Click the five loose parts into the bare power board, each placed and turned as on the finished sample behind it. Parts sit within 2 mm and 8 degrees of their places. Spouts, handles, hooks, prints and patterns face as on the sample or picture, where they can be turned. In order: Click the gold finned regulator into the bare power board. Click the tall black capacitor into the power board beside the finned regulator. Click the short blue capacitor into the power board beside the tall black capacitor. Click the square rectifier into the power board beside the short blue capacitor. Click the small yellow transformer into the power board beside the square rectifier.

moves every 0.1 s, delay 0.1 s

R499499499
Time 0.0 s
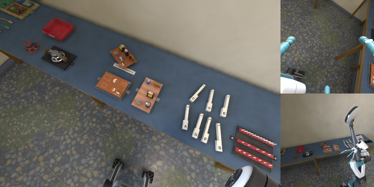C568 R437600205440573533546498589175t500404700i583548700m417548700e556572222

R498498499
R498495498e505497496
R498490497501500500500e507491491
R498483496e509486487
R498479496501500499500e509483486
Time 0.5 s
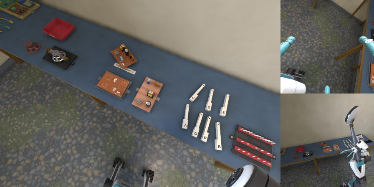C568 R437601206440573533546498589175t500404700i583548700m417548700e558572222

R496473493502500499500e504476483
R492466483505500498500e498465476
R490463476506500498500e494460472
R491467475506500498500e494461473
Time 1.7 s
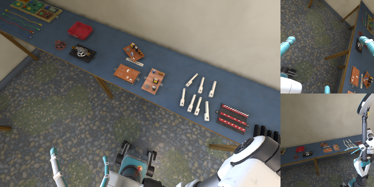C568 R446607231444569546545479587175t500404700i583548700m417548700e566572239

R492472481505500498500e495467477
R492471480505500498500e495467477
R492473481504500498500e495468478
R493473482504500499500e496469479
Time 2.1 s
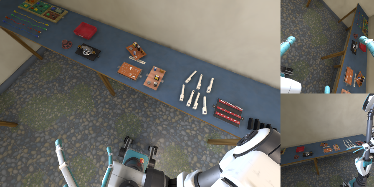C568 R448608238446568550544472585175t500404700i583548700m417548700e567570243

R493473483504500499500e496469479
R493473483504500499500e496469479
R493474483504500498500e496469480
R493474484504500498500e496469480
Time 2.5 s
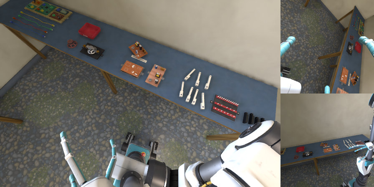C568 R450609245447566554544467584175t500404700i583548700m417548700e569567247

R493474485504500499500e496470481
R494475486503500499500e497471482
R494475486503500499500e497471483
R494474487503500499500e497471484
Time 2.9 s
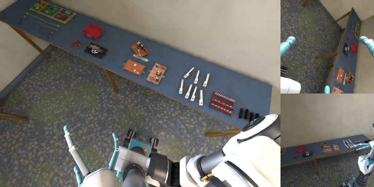C568 R452609250448564556543463582175t500404700i583548700m417548700e570567251

R494476488503500499500e497471485
R495481491e498473488
R497487494502500499500e500481491
R498492497e501490495
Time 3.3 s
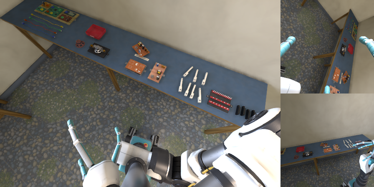C568 R454611255449563558543460581175t500404700i583548700m417548700e572566254

hold
hold
hold
hold
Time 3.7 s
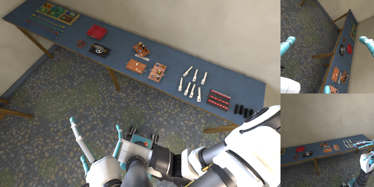C568 R454611257449563559543459580175t500404700i583548700m417548700e572566255

B501500501
B506504509
B515509522
B524516536
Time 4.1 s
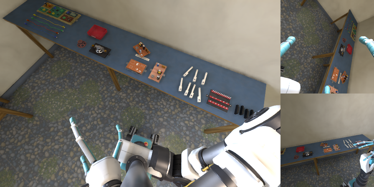C567 R454611257449562559543458580175t500404700i583548700m417548700e570566259

B533522549
B540528560
B545531568
B547533572
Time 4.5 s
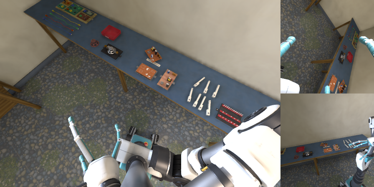C567 R452611257449562559543458580175t500404700i583548700m417548700e568566257

B548533574
B547533572
B544530567
R499499497 B539526559
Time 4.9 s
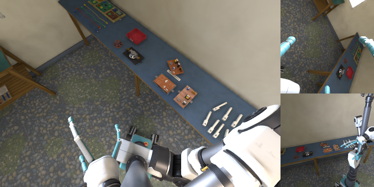C568 R453611257449563559543459580175t500404700i583548700m417548700e570566255

B532521549
B523516536
B514509522
hold
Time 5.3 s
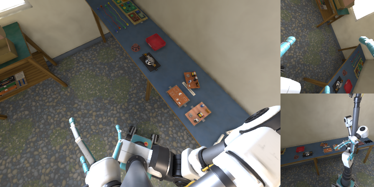C568 R455611256449563559543459581175t500404700i583548700m417548700e573566254

hold
hold
hold
hold
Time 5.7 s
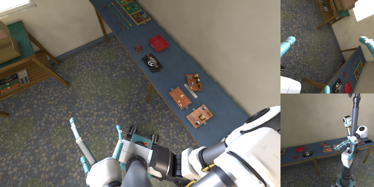C568 R455611256449562559543458580175t500404700i583548700m417548700e573566255

hold
hold
hold
hold
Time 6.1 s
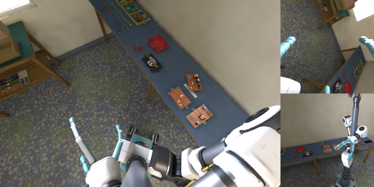C568 R454611256449562559543459580175t500404700i583548700m417548700e572566255

hold
R498494497501500502500t500501500i499500500m501500500
R498487495503501504500t500507500i494497500m506497500
R496475489505500507500t500512500i490494500m510494500
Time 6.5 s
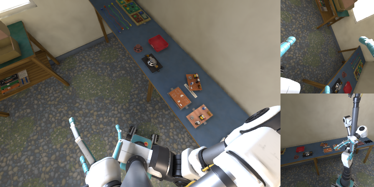C568 R454609256448561560544459580174t500407700i581547700m419547700e573566254

R495465483508498510500t500511500i491494500m510494500
R492453473512493513500t500511500i491494500m509494500
R492445465515489515500t500511500i491495500m509495500
R492440456518485515500t500511500i491495500m509495500
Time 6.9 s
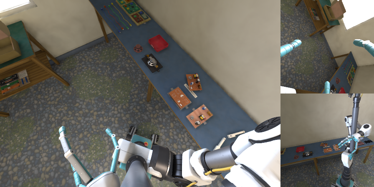C568 R452596250439547563545456577145t500421700i569539700m431539700e575565250

R495440452520483514500t500511500i491495500m509495500
R500441449523482511500t500511500i490495500m509495500
R505443448526482510500t500511500i490495500m510494500
R512444447530484508500t500511500i490494500m510494500
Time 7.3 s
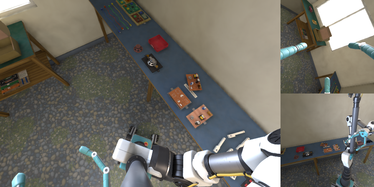C568 R450570230419517556537440571113t500438700i555532700m445532700e582566244

R519447448533487507500t500511500i490494500m510494500
R527449451536491506500t500511500i490494500m510494500
R533451454539495505500t500512500i490494500m510494500
R541454461541502505500t500512500i490494500m510494500
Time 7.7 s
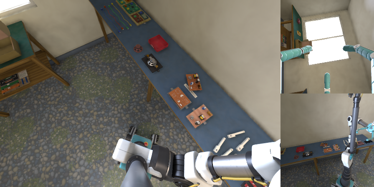C568 R457552214412492547534420549086t500452700i543525700m457525700e588568240

R548458468541509504500t500512500i490494500m511494500
R556463477539516503500t500505500i490494500m510494500
R561467486536522502500t500505500i495497500m505497500
R566473498530527502500t500503499i498499499m502499499
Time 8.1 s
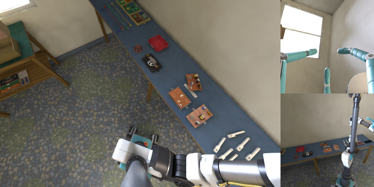C568 R476535203419465546540408501058t500464700i531518700m470517700e599573233

R568479507524530501500t500508498i493496498m507496498
R570486515517532500500t500501500i499499500m501500500
R570492521511532500500
R569499526505530499500
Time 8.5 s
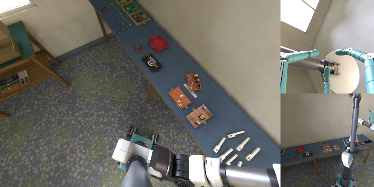C568 R506527208442448563531415458051t500468699i528516699m472516699e615587221

R567505530500529498500m499500500
R566511533496527497500
R564516535493525497500
R562522536489523497500
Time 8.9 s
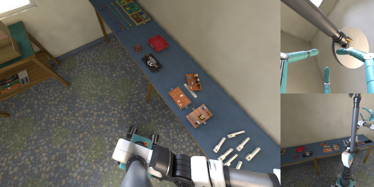C568 R532530221464451580513413452053t500468700i529516700m472516699e625600215

R559526537486522496500
R556531537484520495500
R553535538482517494500
R550540539480515493500
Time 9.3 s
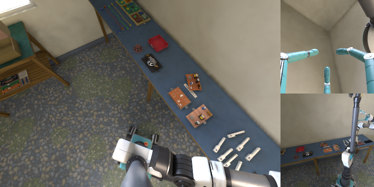C568 R555543236483469593498405468053t500468700i529516700m472516699e631613211

R547544538478513492500e513546475
R544548537477512491500e510546471
R541551536475510490500e507544469
R538554536474507489500e504540473
